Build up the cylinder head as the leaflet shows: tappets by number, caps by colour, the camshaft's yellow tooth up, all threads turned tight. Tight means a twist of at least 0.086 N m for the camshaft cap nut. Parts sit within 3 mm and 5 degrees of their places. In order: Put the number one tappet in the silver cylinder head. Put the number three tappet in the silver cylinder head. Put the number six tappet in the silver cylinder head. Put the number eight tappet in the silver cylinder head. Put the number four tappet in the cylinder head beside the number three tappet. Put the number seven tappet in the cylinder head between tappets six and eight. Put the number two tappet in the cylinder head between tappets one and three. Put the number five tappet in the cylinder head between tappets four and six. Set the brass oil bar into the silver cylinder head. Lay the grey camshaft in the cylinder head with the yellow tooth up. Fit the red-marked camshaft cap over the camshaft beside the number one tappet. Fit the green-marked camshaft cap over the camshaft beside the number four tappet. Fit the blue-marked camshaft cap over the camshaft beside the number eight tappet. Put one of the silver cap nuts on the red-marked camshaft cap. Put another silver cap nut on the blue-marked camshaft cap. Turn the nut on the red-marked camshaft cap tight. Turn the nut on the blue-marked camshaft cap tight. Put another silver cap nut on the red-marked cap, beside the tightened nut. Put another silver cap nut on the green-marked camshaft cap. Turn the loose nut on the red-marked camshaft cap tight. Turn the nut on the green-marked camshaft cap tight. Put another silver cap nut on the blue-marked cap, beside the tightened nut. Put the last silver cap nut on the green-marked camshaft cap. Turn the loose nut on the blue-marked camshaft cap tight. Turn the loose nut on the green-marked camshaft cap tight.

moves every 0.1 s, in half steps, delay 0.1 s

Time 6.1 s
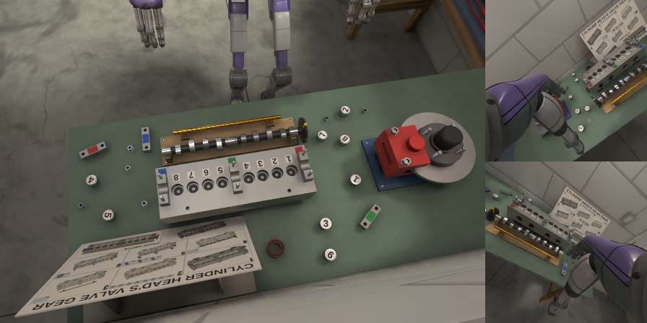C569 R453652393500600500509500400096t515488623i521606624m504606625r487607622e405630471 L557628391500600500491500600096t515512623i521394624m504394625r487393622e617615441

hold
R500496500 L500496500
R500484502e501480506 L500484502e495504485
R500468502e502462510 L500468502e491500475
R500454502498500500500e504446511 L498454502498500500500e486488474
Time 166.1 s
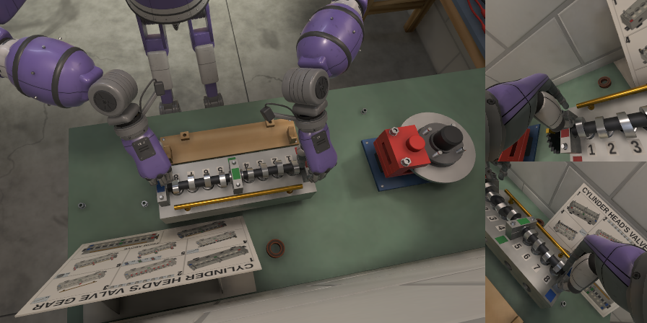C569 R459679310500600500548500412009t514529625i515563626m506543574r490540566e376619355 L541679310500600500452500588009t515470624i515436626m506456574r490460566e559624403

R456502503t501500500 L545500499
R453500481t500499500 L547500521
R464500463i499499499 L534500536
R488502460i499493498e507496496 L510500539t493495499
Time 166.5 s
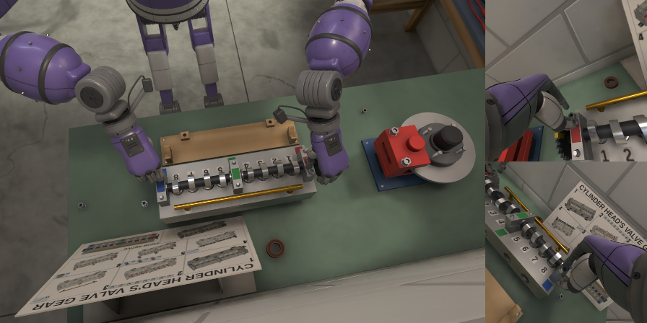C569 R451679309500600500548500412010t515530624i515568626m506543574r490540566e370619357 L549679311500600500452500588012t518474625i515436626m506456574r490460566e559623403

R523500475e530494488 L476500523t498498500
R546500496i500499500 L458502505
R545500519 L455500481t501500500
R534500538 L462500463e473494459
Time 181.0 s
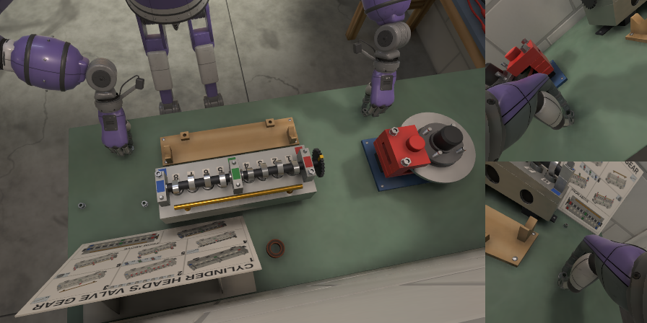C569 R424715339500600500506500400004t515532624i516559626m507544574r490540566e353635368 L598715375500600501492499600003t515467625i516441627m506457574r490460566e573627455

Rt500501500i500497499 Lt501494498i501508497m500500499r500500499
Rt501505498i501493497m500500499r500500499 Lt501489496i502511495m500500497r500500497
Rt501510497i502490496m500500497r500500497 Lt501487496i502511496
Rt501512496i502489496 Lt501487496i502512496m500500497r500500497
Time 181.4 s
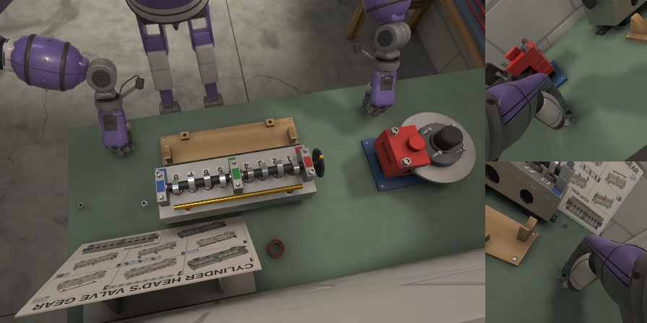C569 R424715339500600500506500400003t515532624i516556625m507544573r490540565e353634368 L598715375500600501492499600002t515467624i516443626m506456572r490460564e573627455

Rm500500497r500500497 Lm500500497r500500497
Rm500500497r500500497 Lm500500497
Ri502489496m500500497 Lm500500497r500500497
Rm500500497r500500497
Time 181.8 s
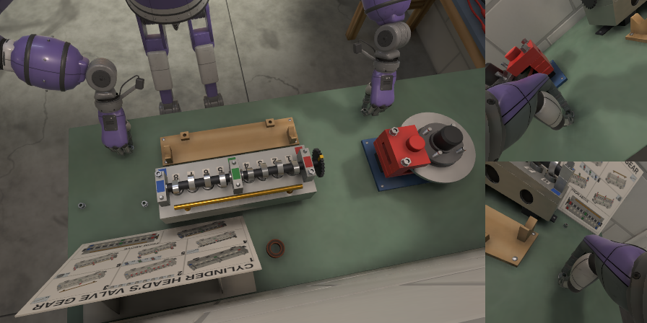C569 R424715339500600500506500400002t515533624i516556626m507544569r490540561e353635368 L598715375500600501492499600002t515466624i516443626m506456569r490460561e573627455

R500496500500498500500 L500496500m500500497r500499497
R504470499500494500500m500500497r500501497 L497476496
R511440496500488500500 L492452491500502500500m500500497r500499498
R530422486500480500500t502511497m500500497e499452494 L477438478500506500500
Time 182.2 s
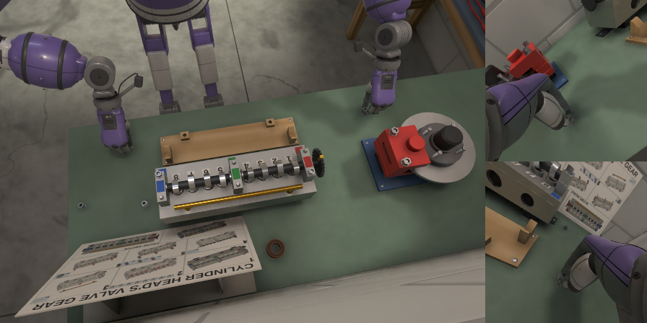C569 R424711339500600500509500400002t515533624i517556626m507544566r490541558e353634368 L598712374500600501493499600002t515466624i516443626m506456565r490459557e573627456

R550418475500472500500r500501499e515448483 L460436465500510500500
R569424467500468500500e531452473 L447442452500510500500t502488497m500499498r500499499
R576434464500468500500m500501499r500501499e543456469 L442450447500510500500
R582442461500468500500 L440454445500510500500
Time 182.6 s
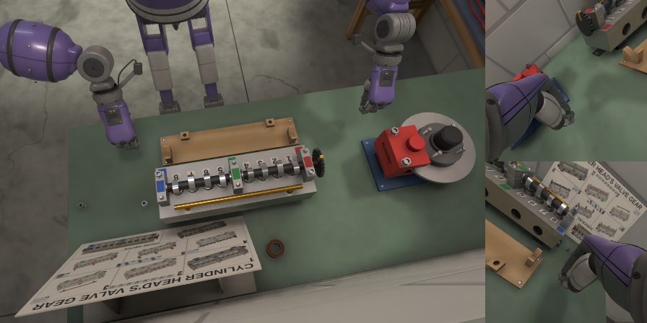C569 R435695334500600500528500404002t515533624i517556626m507544564r490542556e355624365 L589700367500600501499499600002t515466624i516443626m506455563r490458556e573625457

R586448460500468500500 L438456446500512500500
R591450458500468500500 L435458444500512500500
R591456458500468500500 L435460442500510500500e503494456
R593458456500468498500 L434462440500510500500
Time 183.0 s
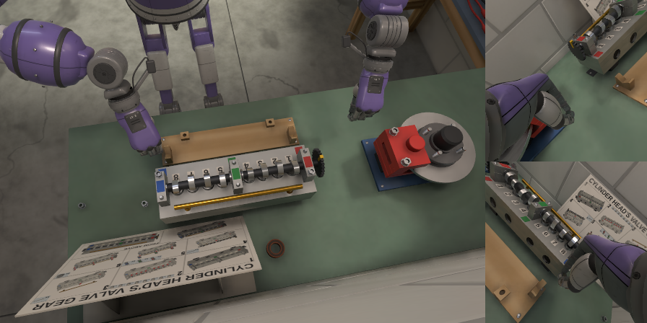C569 R453685326499600500549501413002t515533624i517556626m507545563r490542556e367617359 L576691355500600501507499600002t515466625i516443626m506455562r490458556e573625452

R593464454500468498500 L436462440498510500500
R591468457500468498500 L435468444500510502500
R595468456500468498500e584490481 L435464442500512500500
R595472456498468498500e587492486 L435466442500512500500
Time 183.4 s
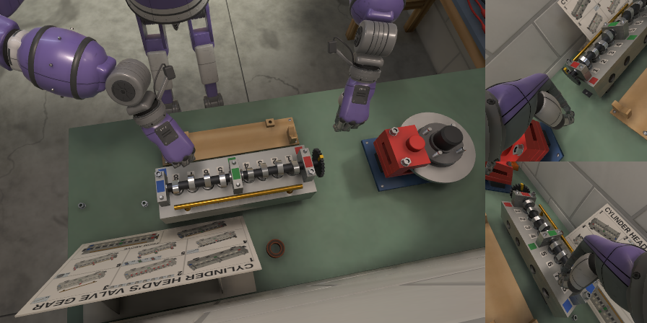C569 R472677317500600501568501426002t515533624i517556626m507545563r490542556e382613354 L563683343500600501514499599002t515466625i516443626m506455562r490458556e573624441

R595476454498468500500e594506489 L435468442500510500500
R597480453498468500500e601520493 L434468440498510500500
R593490454500470500500 L435476442500510500500
R576508464500474498500 L447484452498508500500
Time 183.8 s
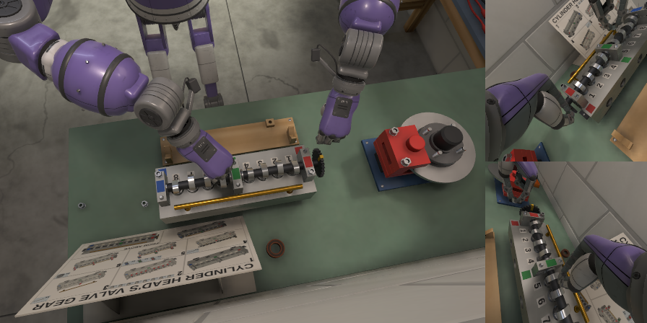C569 R492673307499600500583501444002t515533624i517556626m507545563r490542556e402614351 L549677331500600500522500598002t515466625i516443626m506455562r490458556e571623428

R555530472500480498500 L461502467500506500500
R529530484498488500500 L478508482
R511512494 L492504493t503488496r500499500
hold
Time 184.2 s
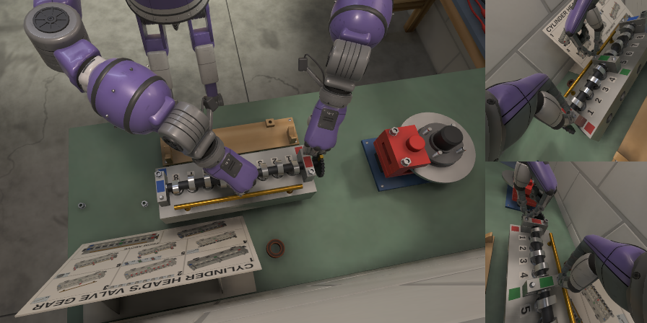C569 R502676302500600501589501454002t515533624i517556626m507545563r490542556e418622352 L542676325500600501525499597002t515466625i516443626m506455562r490458556e568623420

hold
hold
hold
Rt503511497i501489496r500501500 L502502500
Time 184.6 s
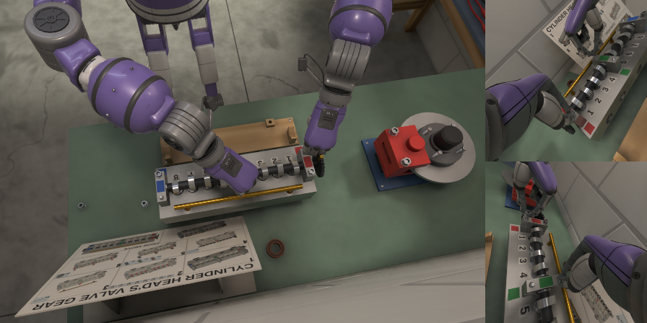C569 R502676302500600500589500454002t515533624i517556626m507545563r490542556e418622353 L542676325500600500525500597002t516466624i516443626m506455562r490457556e568623420

R498502498
hold
hold
hold
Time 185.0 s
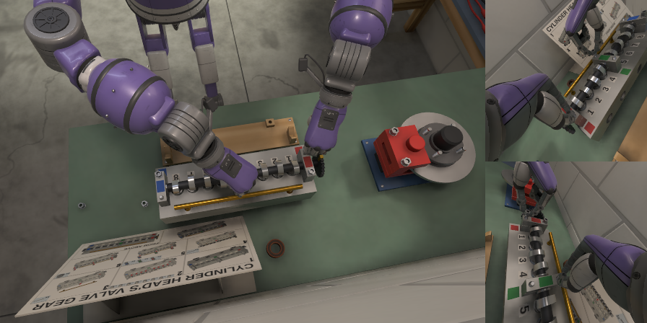C569 R502677302500600500589500454002t517533624i516556625m507545563r490543556e418622352 L543677325500600500525500597002t516466624i516443626m506455562r490457556e568623420

hold
R498502502 L500502500t500488496
R496504503 L500504498
R498508500 L500508498
R498510500 L500510498e500496498
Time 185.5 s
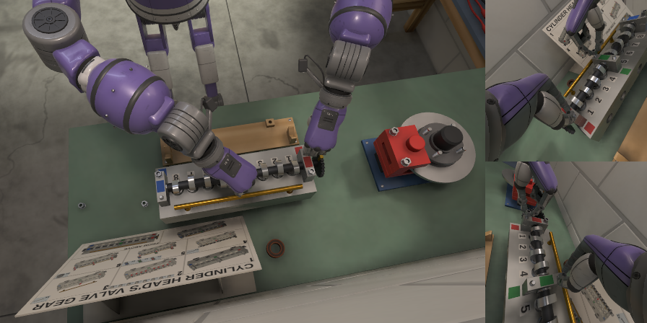C569 R501677302500600500589500454002t517533624i516556625m507545563r490543556e418622352 L542677325500600500525500597002t515466624i516443626m506455562r490457556e568624420

R500510502t500511497 L502510500
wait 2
Rt500507498i501491497 Lt501491497i501508497
Rt500502499i500497499 Lt500497499i500502499
Rt500499500i500501500 Lt500501500i500499500
Rt500499500i500501500 Lt500501500i500499500
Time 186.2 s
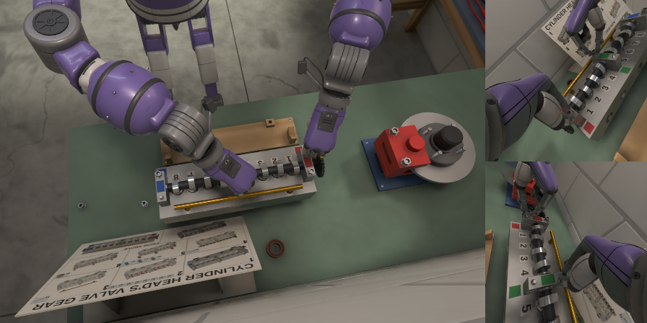C569 R502678303500600500589500454003t516533624i516557626m507545563r490543556e417623352 L542678325500600500525500597004t516467624i516443626m506455562r490457556e568623419

Rt500498500i500502500 Lt500502500i500498500
Rt501497500i500502500 Lt500502500i500498500
Rt500497500i499503500 Lt500504500i499493500m500500502r500501502
Rt500499500i499503500m500500501r500499501 Lt500502500i499495500m500501505r500501505
Rt499501500i499504499m500498504r500498505 Lt499500500m500503506r500501505
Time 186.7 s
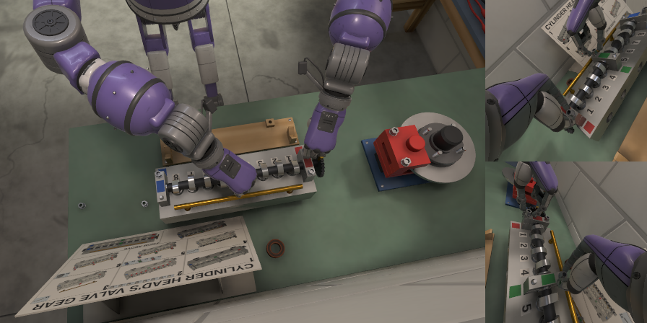C569 R501679303500600500589500454008t516529624i515561626m507545563r490543556e417623352 L543679325500600500525500597010t515471624i516438626m506455564r490457557e568623419

Rt499501500m500499507r500499505 Lt500499500m500501506r500501505
R503498504m499500505r500499505 L494500501r500501505
R509498523m499500503r500499505 L475498509m500499504r500502504
R509498535i500499500m500500502r500499504 L465498509m500499503r500501503
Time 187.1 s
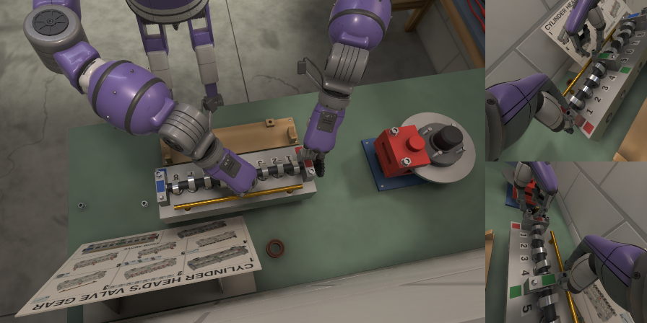C569 R502678303500600500589500454009t516530624i515564625m506544569r490541562e417623352 L542679325500600500525500597010t515471624i515436626m506457570r490459564e568623419

R488498521m500500502r500499503e475486497 L484498491m500500502
R468500494m500500502e471492496 L513500473m500500502
R466500464m500500502 L540500475
R482504453m500500502 L551504491t499499500
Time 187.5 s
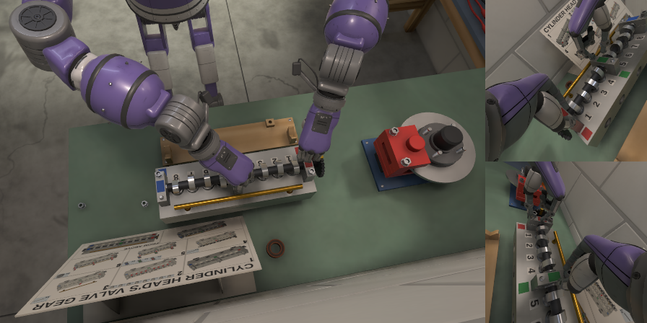C569 R499678306500600500589500455009t516530624i516565625m506543572r490540566e413621352 L540678323500600500525500597012t518473625i515436626m507457573r490460566e567623417

R499504447m500500502 L546502513t494496499
R525504472i500494499 L516502529t496496499
R537500511i500499500 L483500536t499499500
R534498538 L461498529
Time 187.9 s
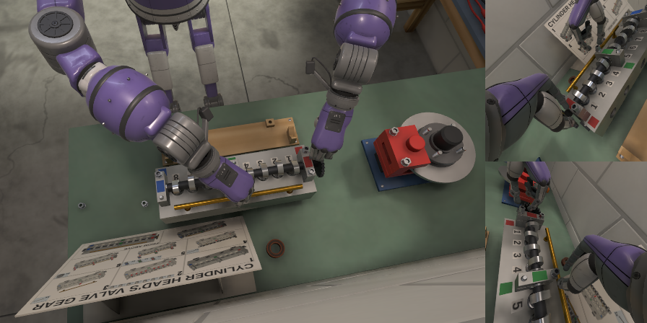C569 R501678299500600500589500454008t516530624i515563625m506543574r490540566e419624353 L546679326500600500525500597009t514470624i515436626m507457574r490460566e569624421

R516500548 L450500506t501500500
R497500546e466480493 L452502485i501506499
R474498522t503504500e454482493 L484500471i501506499
R462500494t501501500e462494494 L517500464i500502499
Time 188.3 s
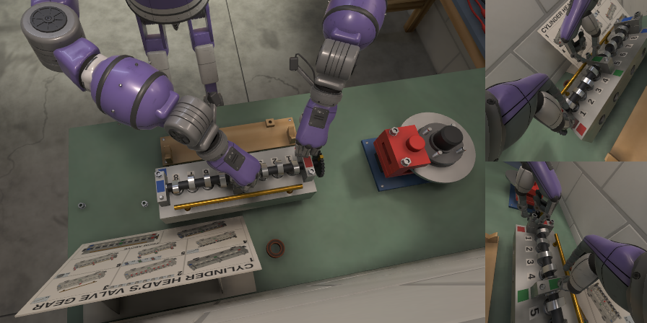C569 R503678307500600500589500454009t515530624i515564625m506543574r490540566e417622352 L538678326500600500525500597009t515470624i515436626m507457574r490460566e568624420

R466504464e485510497 L542504475
R484500450 L549500492i500499500
R499502447 L546500513t494496499
R523504475t499500500i499494499 L516500527
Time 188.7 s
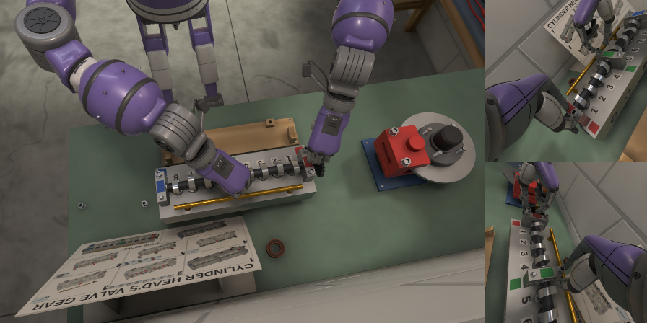C569 R498678301500600500589500454009t516530624i515566626m506543574r490540566e414622352 L546678323500600500525500597010t516471625i515437625m507456574r490460566e567624418

R537500509i500498500 L483500536
R536498535 L461500529
R518498547i500501500 L450500506
R498500547t505503500 L452502485i501506499e491494475
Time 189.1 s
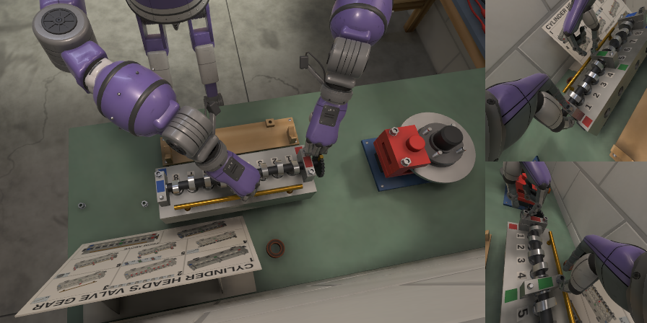C569 R504679302499600500589501454013t510525625i515563626m506543574r490540566e421623353 L542678328500600500525500597012t514470624i514430626m507456574r490460566e569624423

R472500524t505505500 L482500471e487494466
R462500494t502501500 L515498464e488496470
R466502464t500500499 L542502475i499500500
R482502451t499500500 L553502491
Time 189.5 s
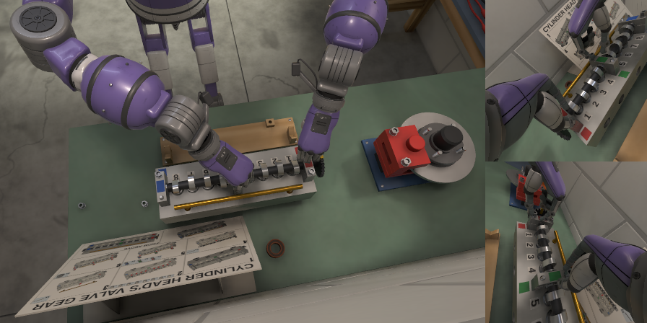C569 R499678306500600500589500455009t516530624i516565626m506543574r490540566e413621352 L540678323500600501525499597011t518472625i515437625m507456574r490460566e567623417

R500502449i499496499 L546502513
R525502472i500493499 L518500527
R537500511i500498500 L483500534
R536498535e511486502 L461500529
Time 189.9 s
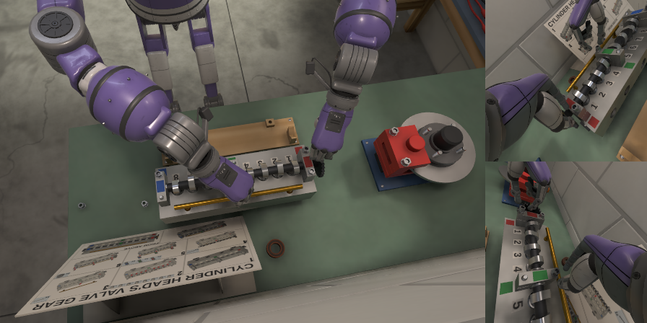C569 R501679299500600500589500454008t515530625i515563625m506543574r490540566e419624353 L547679326500600500525500597009t515470624i515436626m507457574r490460566e568624420

R518498547 L451500508
R498500547t505503500 L452502487t501500500i501505499
R474498522t505505499 L484498471i501505499e487494468
R462502494t501501500 L515500464e488494472
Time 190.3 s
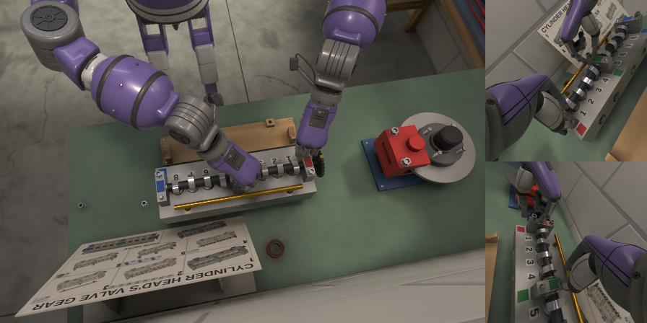C569 R503678307500600500589500454009t515529625i515563626m506543574r490540566e417621352 L538679326500600500525500597009t515470624i515436626m507457574r490460566e569624420

R466502464 L541500473i499500500
R482502453 L551502491t499499500i500499500
R499502447 L546502513t493496499
R523504473 L516502527
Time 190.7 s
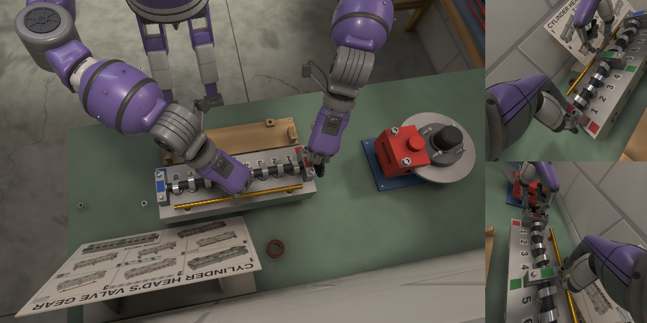C569 R498678301500600500589500454010t515530625i515566626m506543574r490540566e414622352 L546679323500600500525500597010t516472625i515436625m507456574r490460566e567624417

R537500509 L483500536t499499500
R534498538 L461498531
R516500548 L450500506
R498500547t505503499e463478491 L452502485t501500500i501506499
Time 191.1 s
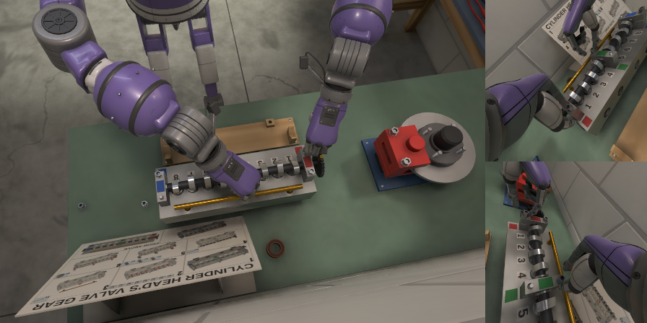C569 R504679303499600500589501454013t511525625i515564626m506543574r490540566e421623353 L542679328500600500525500597012t514470624i514430626m507456574r490460566e569624423

R473498520t503504499e459484490 L484500471
R462500494e462492494 L515500464
R466502466 L542500475
R482500453 L551500491
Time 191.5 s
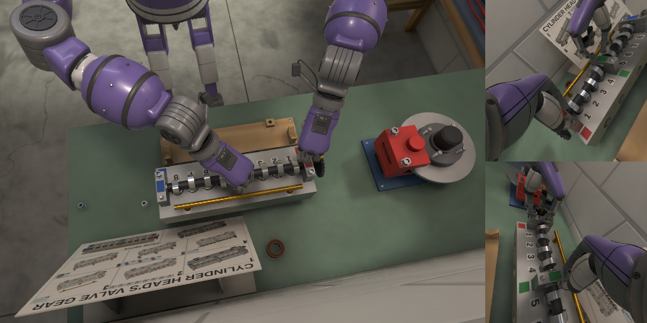C569 R499679306500600500589500455009t516530624i516565626m506543574r490540566e413621352 L540679323500600501525499597011t519472625i515436625m507457574r490460566e567624417

R499502447 L546502513t494496499
R523504471t499500500i499494498 L516502527t496496499
R537502509i500499499 L483500534t499499500e510492531
R534498538 L461498529e505490515
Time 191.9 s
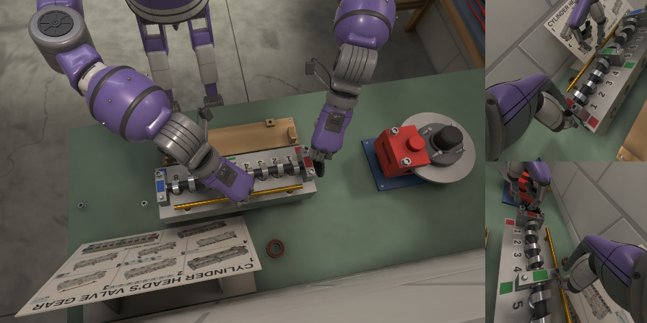C569 R501679299500600500589500454008t515530624i515563625m506543574r490540566e419624353 L546679326500600500525500597008t514470624i515437625m507457574r490460566e569624421

R516498548 L453500508
R497502546t506503500 L452504487
R474498522 L484500471i501505499
R462502494t501501500 L515500464i500501500
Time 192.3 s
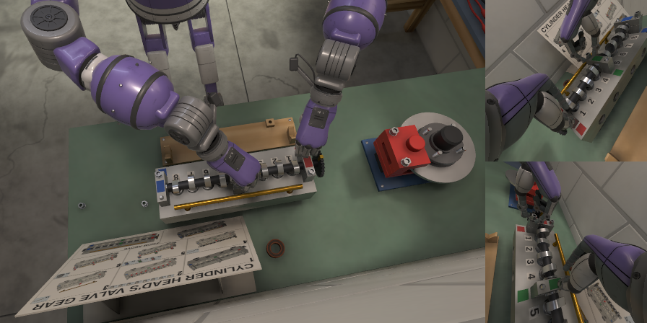C569 R503679307500600500589500454009t515530624i515563625m506543574r490540566e417621352 L538679326500600500525500597009t515470624i515436625m507457574r490460566e568623420

R466500464 L542502475
R482502451 L551500491
R499502447i499498500 L546502513
R523504473i499494500 L516502527
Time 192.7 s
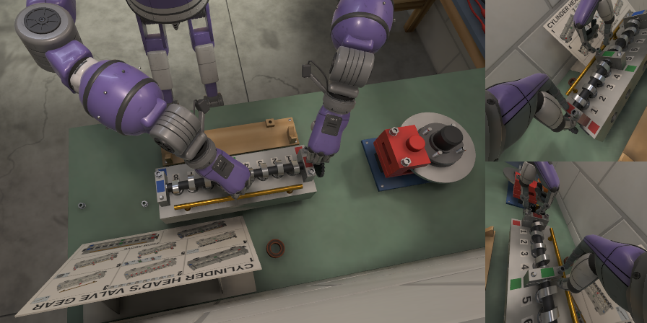C569 R498679301500600500589500454010t515530624i515566625m506543574r490540566e414623352 L546679323500600500525500597010t516471625i515437625m507457574r490460566e567624418

R537500511i500498500 L483500534
R534500538i500499500e511486502 L461498529
R518498545 L450500506
R502500547i500501500 L451502490e494494481
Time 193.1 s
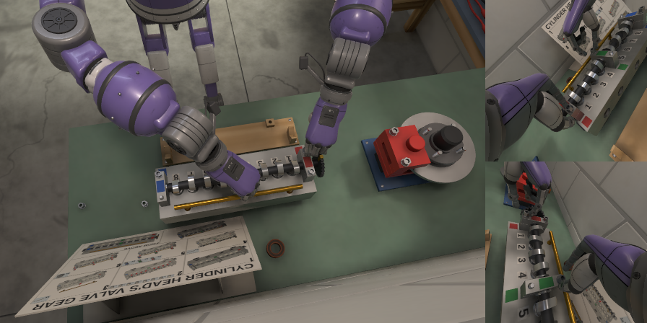C569 R504679303499600500589501454013t511525625i515563626m506543574r490540566e421623353 L542679328500600500525500597012t515470624i514430627m507456574r490460566e569624423

R494498528t503504499 L473500489i500505499
Rt501501500 Li500501500
hold
R500502500
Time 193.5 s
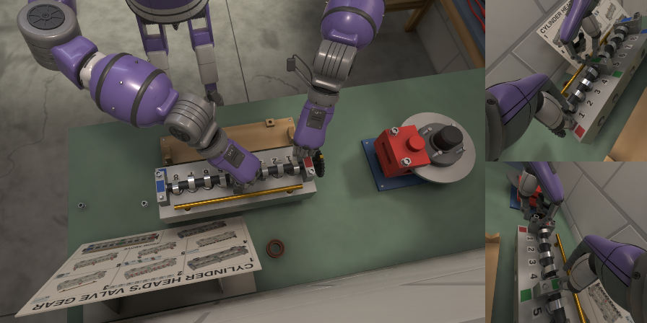C569 R503679308500600500589500454008t515530624i515564625m506543574r490540566e416620352 L537679326500600500525500597009t515470624i515437626m507457574r490460566e568623420

hold
hold
R489500496 L506500489
R469500490 L517500474
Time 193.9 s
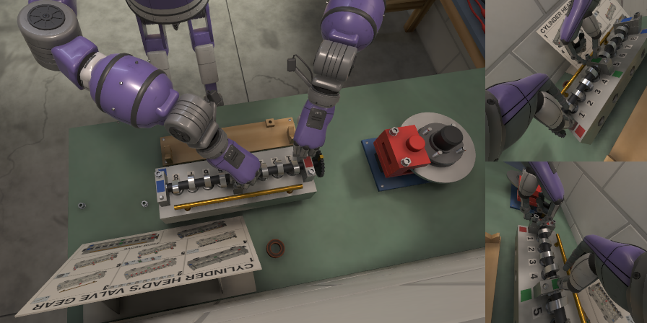C569 R503679308500600500589500454009t515530625i515564625m506543574r490540566e416620352 L537679326500600500525500597009t515470624i515437626m507457574r490460566e568623420

R464502473 L533500471
R472502455 L547500482
R491502449 L552502504
R511502453i499494499 L535502521t494494499
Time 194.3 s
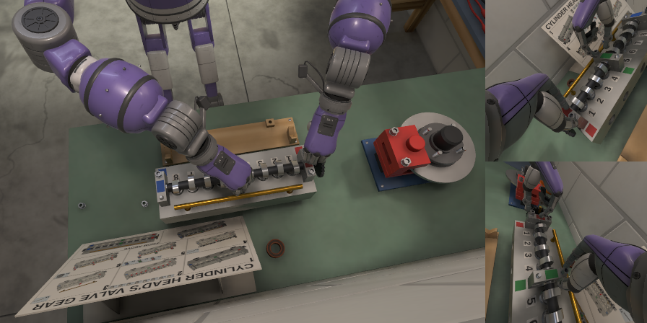C569 R498679302500600500589500455011t515530625i516569626m506543574r490540566e414622352 L545679323500600500525500597012t517473625i515437626m507456574r490460566e567624417

R533502493 L496500531t499498500
R540498524e528490508 L469498535
R527498543 L453500520
R508498549 L448500496
